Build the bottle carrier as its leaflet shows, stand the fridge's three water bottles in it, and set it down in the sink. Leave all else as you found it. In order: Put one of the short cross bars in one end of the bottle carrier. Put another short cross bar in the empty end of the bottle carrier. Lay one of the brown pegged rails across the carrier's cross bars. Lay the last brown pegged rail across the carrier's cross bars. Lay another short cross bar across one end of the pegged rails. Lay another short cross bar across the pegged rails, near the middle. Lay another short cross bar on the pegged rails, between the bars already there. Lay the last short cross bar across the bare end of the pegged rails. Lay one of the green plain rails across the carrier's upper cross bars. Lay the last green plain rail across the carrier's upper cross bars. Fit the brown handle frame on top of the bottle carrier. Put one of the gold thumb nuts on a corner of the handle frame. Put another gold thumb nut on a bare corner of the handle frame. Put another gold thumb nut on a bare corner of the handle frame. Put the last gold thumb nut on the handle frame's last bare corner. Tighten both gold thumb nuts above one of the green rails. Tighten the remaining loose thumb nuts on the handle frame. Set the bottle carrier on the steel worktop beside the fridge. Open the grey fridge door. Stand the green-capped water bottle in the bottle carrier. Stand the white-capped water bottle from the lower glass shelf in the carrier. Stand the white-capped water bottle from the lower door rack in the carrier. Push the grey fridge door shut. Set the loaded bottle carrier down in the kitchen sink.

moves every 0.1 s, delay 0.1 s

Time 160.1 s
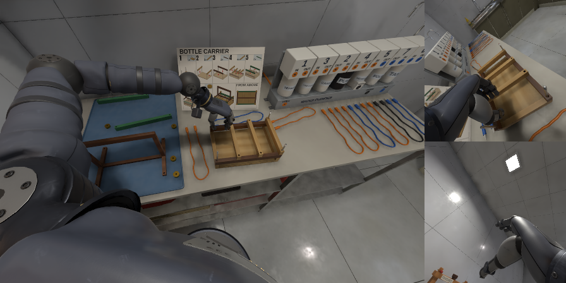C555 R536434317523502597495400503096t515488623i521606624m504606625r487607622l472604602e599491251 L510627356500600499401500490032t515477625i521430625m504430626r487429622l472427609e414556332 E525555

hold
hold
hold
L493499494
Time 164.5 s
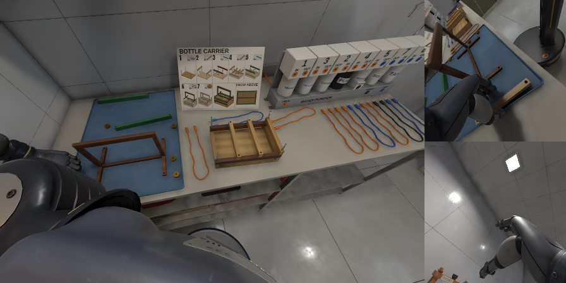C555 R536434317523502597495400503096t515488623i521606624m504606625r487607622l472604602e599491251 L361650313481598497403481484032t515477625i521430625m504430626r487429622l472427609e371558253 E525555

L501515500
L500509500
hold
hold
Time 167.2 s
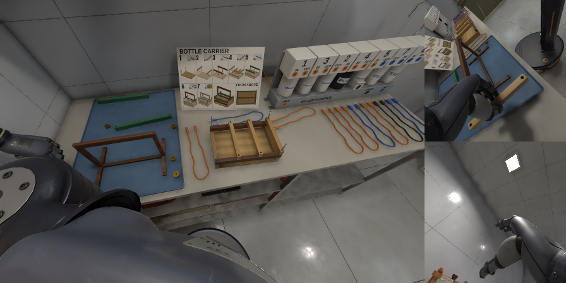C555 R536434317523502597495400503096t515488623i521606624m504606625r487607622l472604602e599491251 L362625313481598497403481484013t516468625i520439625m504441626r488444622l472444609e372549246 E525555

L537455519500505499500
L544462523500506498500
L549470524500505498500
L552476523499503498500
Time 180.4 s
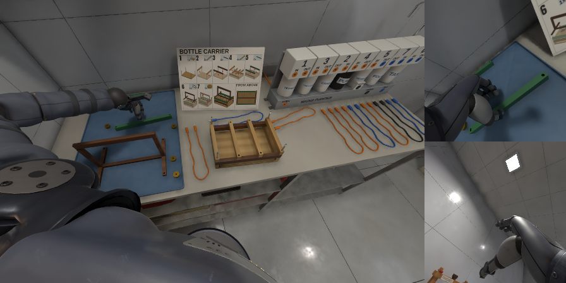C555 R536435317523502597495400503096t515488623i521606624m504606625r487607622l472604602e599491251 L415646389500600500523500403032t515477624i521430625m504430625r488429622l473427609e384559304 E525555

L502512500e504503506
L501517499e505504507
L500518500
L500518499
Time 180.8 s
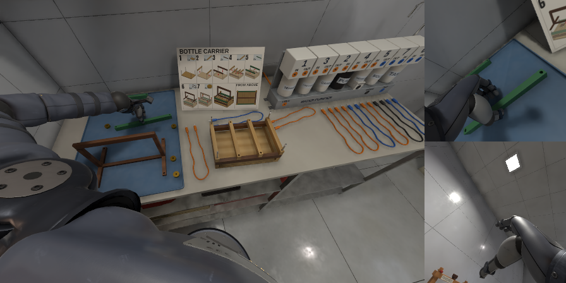C555 R536434317523502597495400503096t515488623i521606624m504606625r487607622l472604602e599491251 L415651389500600500523500403032t515477624i521430625m504430625r488429622l473427609e385560306 E525555

L501515500
L500508500
hold
hold
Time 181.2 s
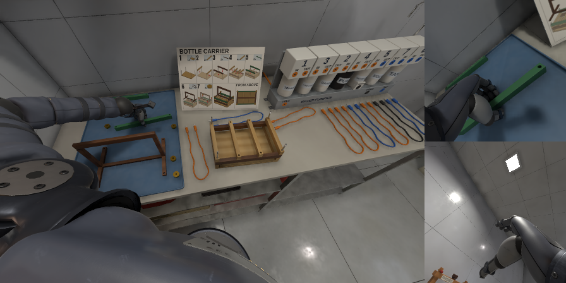C555 R536434317523502597495400503096t515488623i521606624m504606625r487607622l472604602e599491251 L415656389500600500523500403032t515477624i521430625m504430625r488429622l473427609e387563307 E525555

Lt500496500i500504500m500503500r500504500l500504500
Li500505500m500504500r500505500l500505500
Lt500496500i500505500m500504500r500505500l500505500
Lt500496500i500505500m500504500r500505500l500505500
Li500505500m500504500r500505500l500505500
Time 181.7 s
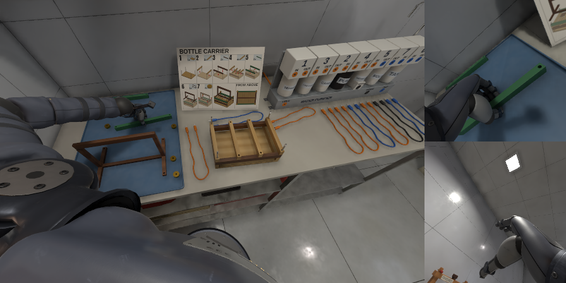C555 R536434317523502597495400503096t515488623i521606624m504606625r487607622l472604602e599491251 L415656389500600500523500403023t515473624i521435625m504434625r488435622l472433609e387563307 E525555

Lt500497500i500505500m500504500r500505500l500506500
Lt500497500i500505500m500504500r500505500l500506500
Lt500496500i500506500m500504500r500505500l500506500
Lt500501500i500500499m500504500r500505500l500506500
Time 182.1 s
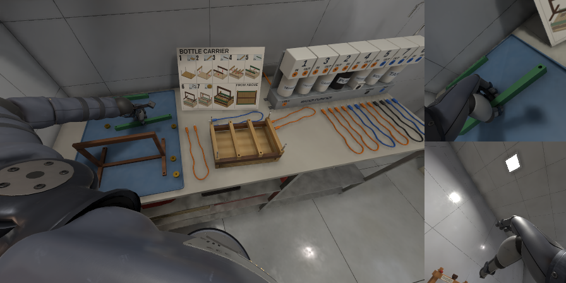C555 R536434317523502597495400503096t515488623i521606624m504606625r487607622l472604602e599491251 L415656389500600500523500403015t515470624i521440626m504439625r488441622l472440609e387563307 E525555

Li500500499m500504500r500505500l500506500
Lm500504500r500501500
Li500499500m500505500
Lt500497500m500499500r500501499l500498500
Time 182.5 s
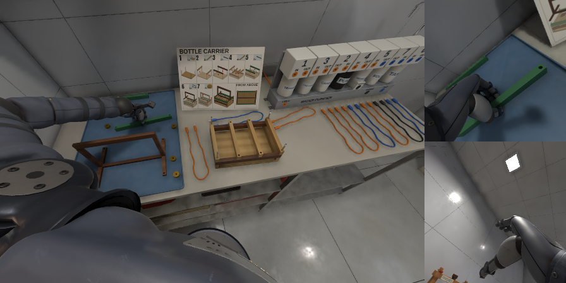C555 R536434317523502597495400503096t515488623i521606624m504606625r487607622l472604602e599491251 L415656389500600500523500403015t515472624i521441625m504444625r488445622l472447610e387563307 E525555

Lt500492498i500502499m500500499
hold
Li500503500m500503499l500500499
Lt500495499l500501500
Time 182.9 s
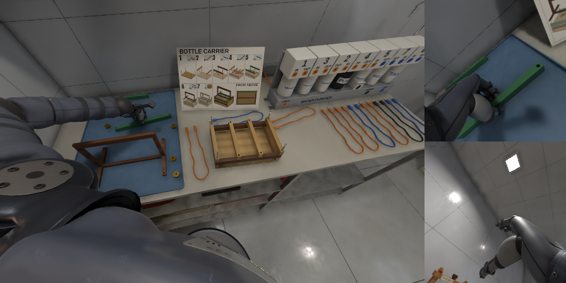C555 R536434317523502597495400503096t515488623i521606624m504606625r487607622l472604602e599491251 L415656389500600500523500403013t515469624i521441625m504443625r487445622l472444609e387563307 E525555

hold
hold
L501492499t500494499
L504481498
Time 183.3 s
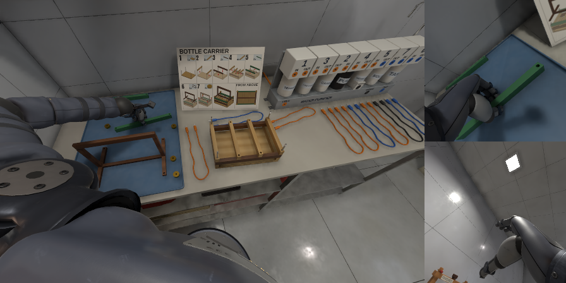C555 R536434317523502597495400503096t515488623i521606624m504606625r487607622l472604602e599491251 L415656389500600500523500403013t515470624i521441625m504443625r487445621l472445610e387563307 E525555

L517470492500501500500
L531464485500502500500
L543464480500502500500
L549466478500502500500
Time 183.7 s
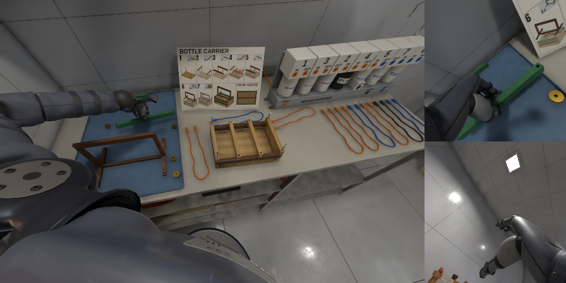C555 R536434317523502597495400503096t515488623i521606624m504606625r487607622l472604602e599491251 L424643385500600500521500402013t515470624i521441626m504443625r487445621l472445610e385559305 E525555

L551469477500502500500
L551469477500502500500
L551469477500502500500
L551469477499503500500e512502517
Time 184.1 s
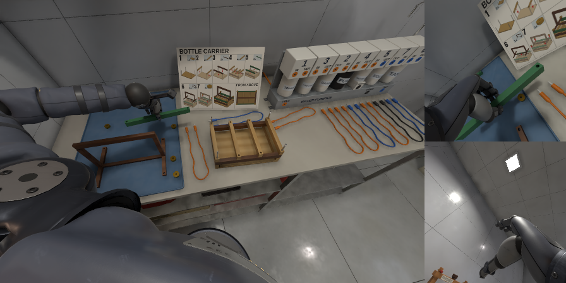C555 R536434317523502597495400503096t515488623i521606624m504606625r487607622l472604602e599491251 L446630375500600501519501402013t515470624i521441626m504443625r487445621l472445610e385558306 E525555

L552471476499503500500
L552474476500502500500
L554479475499502500500
L555482475499503500500
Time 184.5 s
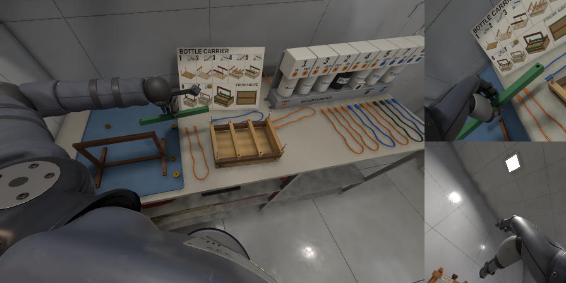C555 R536434317523502597495400503096t515488623i521606624m504606625r487607622l472604602e599491251 L468618365500600501515501401013t515470624i521441626m504443625r487445621l472445610e393560315 E525555

L556487474500503500500e543511533
L557490474500502500500e550511533
L558495474500502500500e556513530
L558500473499503500500e560514525
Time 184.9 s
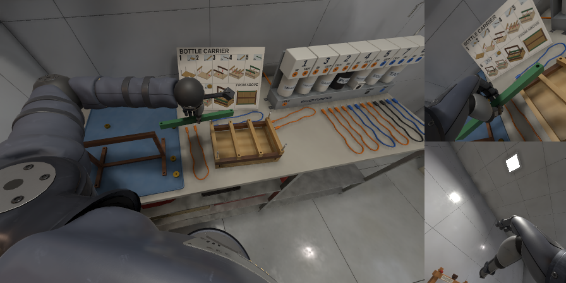C555 R536434317523502597495400503096t515488623i521606624m504606625r487607622l472604602e599491251 L492612354500600501512501401013t515470624i521441626m504443625r487445621l472445610e411565329 E525555

L558503473499503500500e562514520
L558505473500503500500t499495499i499503499e564506517
L558505473500502499500e565489515
L557506473500502499500e565473512
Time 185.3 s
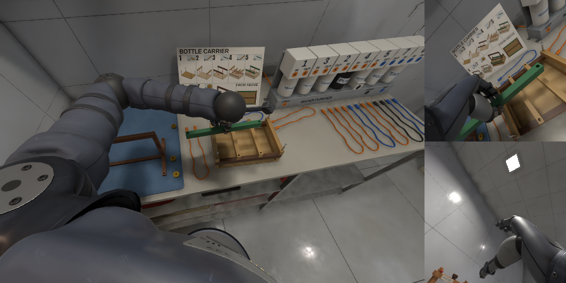C555 R536434317523502597495400503096t515488623i521606624m504606625r487607622l472604602e599491251 L517614343500600500508500400013t515470625i521441625m504443625r487445621l472445610e437570338 E525555

L555507474500503500500e564470506
L549509477e560475499
L532513485e538489497
L514515494500501499500e516502497
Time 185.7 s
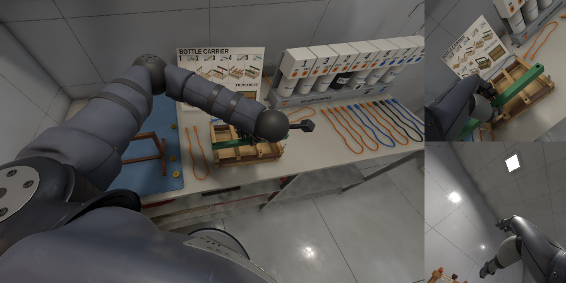C555 R536435317523502597495400503096t515488623i521606624m504606625r487607622l472604602e599491251 L538618333500600500505500400013t515470625i520441625m504443625r487445621l473445610e464560341 E525555

L502510499e502505499
L499504500
hold
hold
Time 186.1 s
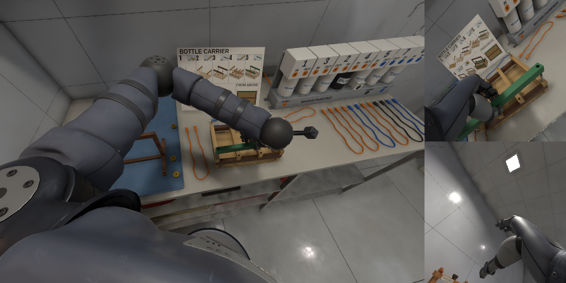C555 R536435317523502597495400503096t515488623i521606624m504606625r487607622l472604602e599491251 L540622332500600500504500400013t515470625i520441625m504443625r487445621l472445610e469560340 E525555

hold
hold
hold
hold
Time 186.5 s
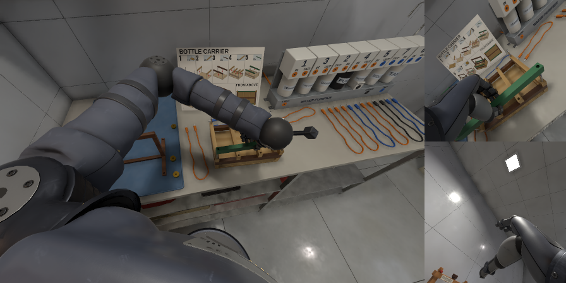C555 R536435317523502597495400503096t515488623i521606624m504606625r487607622l472604602e599491251 L540622332500600500504500400013t515470625i520441625m504443625r487445621l472445610e469561340 E525555

hold
hold
L500502501499502500500
L499504503499503500500
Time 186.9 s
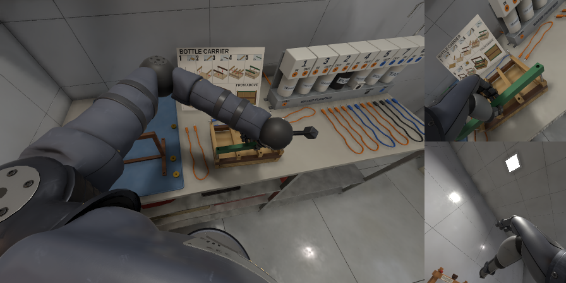C555 R536435317523502597495400503096t515488623i521606624m504606625r487607622l472604602e599491251 L540622332501600500504500400013t515470625i520441625m504443625r487445621l472445610e469561340 E525555

L498505503499503499500
L499505503500503499500
L500505501
L500505500
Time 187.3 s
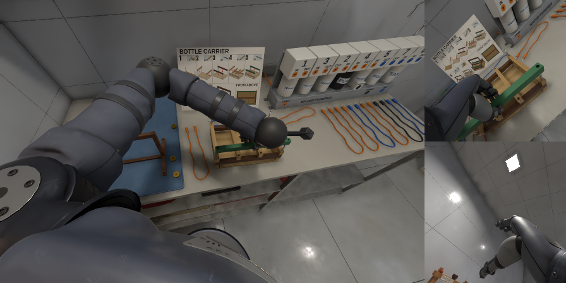C555 R536435317523502597495400503096t515488623i521606624m504606625r487607622l472604602e599491251 L540624333501600499499499400013t515470625i520441625m504443625r487445621l472445610e467561340 E525555

L500505500
L500505500
L500503500
hold
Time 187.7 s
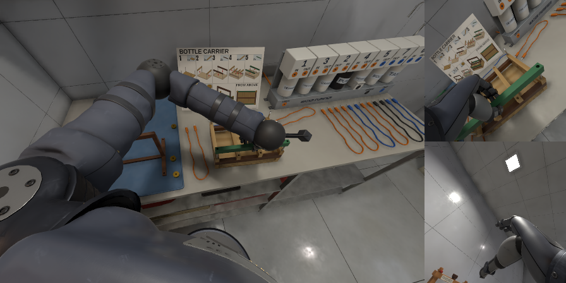C555 R536435317523502597495400503096t515488623i521606624m504606625r487607622l472604602e599491251 L540626333501600499499499400013t515470625i520441625m504443625r487445621l472445610e466563340 E525555

hold
hold
L500507499
L500514500
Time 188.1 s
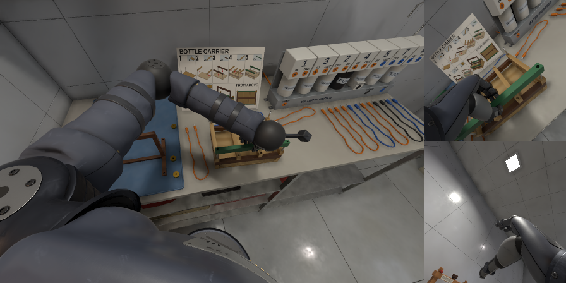C555 R536435317523502597495400503096t515488623i521606624m504606625r487607622l472604602e599491251 L540626333501600499499499400013t515470625i520441625m504443625r487445621l472445610e466563340 E525555

L500518500
L500518500t498494499r500499500
L500515500e502504499
L500510500e502503499
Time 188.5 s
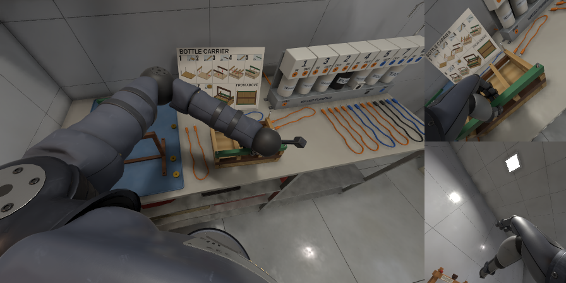C555 R536435317523502597495400503096t515488623i521606624m504606625r487607622l472604602e599491251 L540634333501600499499499400013t515470625i520441625m504443625r487445621l472445610e467567339 E525555

Le500501500
hold
L499500500
hold
Lt500496499m500502499
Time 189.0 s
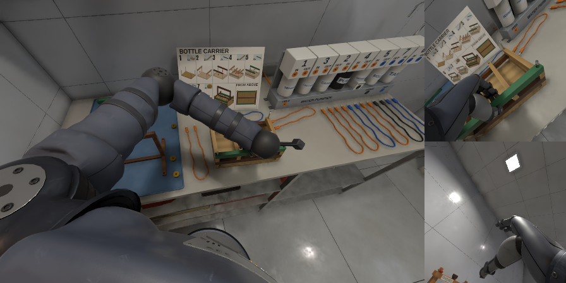C555 R536434317523502597495400503096t515488623i521606624m504606625r487607622l472604602e599491251 L540636333501600499499499400014t515470625i520441626m504443626r487444621l473445610e467567339 E525555

Lt500499500i500501500m500501500
Lt500501500i500499500m500499500r500499500l500499500
Lt500502500i500498500m500498500r500497500l500497500
Lt500503500i500496500m500496500r500496500l500496500
Lt500504500i500495500m500495500r500495500l500495500
Lt500507500i500491500m500489500r500488500l500486500
Lt500504500r500490500
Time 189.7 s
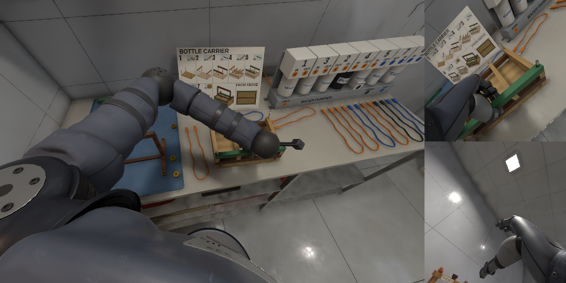C555 R536434317523502597495400503096t515488623i521606624m504606625r487607622l472604602e599491251 L540636333501600499499499400022t514474625i520436626m504438626r487439621l473440610e467567339 E525555

Lt501502499r500493500l500490499
Lr500497500
Ll500498500
hold
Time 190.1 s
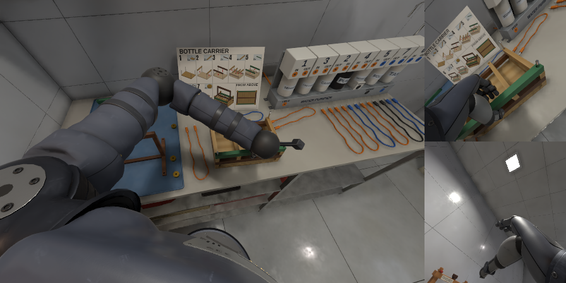C555 R536434317523502597495400503096t515488623i521606624m504606625r487607622l472604602e599491251 L540636333501600499499499400032t515477624i520430626m504430626r487429621l473427609e467567339 E525555

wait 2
L500499500
L499492500
L495483502
L480476508
L463475514e459480507
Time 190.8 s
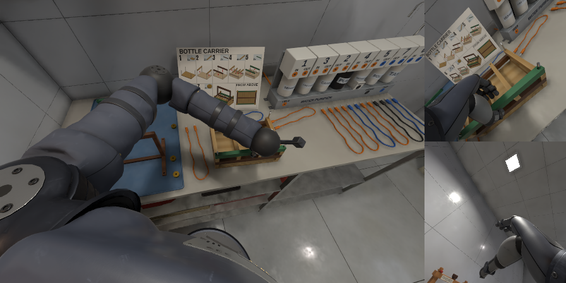C555 R536434317523502597495400503096t515488623i521606624m504606625r487607622l472604602e599491251 L539632334501600499499499400032t515477624i520430626m504430626r487429621l473427609e466565340 E525555

L450478519e444479505
L445483521499500500500e439483499
L445485521e435484494
L450486519
